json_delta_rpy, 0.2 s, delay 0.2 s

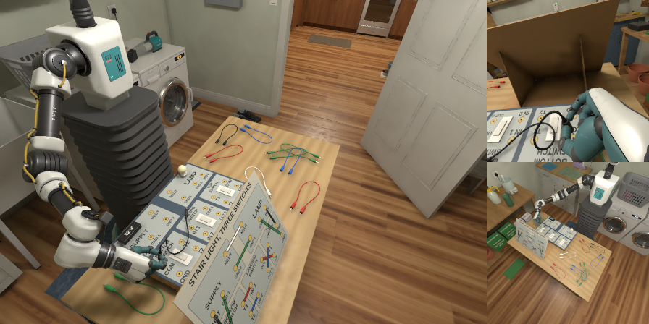R 552 -445 97, 19 71 -68, 97 -25 0, 2, tips 18 34 107, 19 57 108, 7 45 62, -11 43 55, -22 42 50. Base. Camera 913 -711 830, -29 68 -67, 91 41 3

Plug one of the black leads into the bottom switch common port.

{"arm": {"position": {"x": 0.9, "y": 0.9, "z": -5.2}, "rotation": {"roll": 0.0, "pitch": 0.3, "yaw": 0.0}, "grip": 0.00}}
